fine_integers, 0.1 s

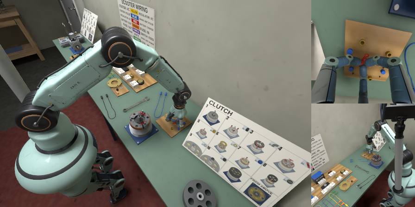R 511 -203 28, 0 0 -100, 34 94 0, 9, tips 0 -14 132, 11 7 131, -10 6 131. Base. Camera 109 -535 736, 41 55 -73, 79 -61 -2
51080,-20347,2800,-5467,-30925,-74,933,0,-1369,13208,1056,699,13132,-980,627,13109,0,0,0

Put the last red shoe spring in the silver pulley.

50466,-20036,3361,-10097,-29744,-72,0,0,-1116,13073,956,535,13051,-891,448,12996,-14,-1,0
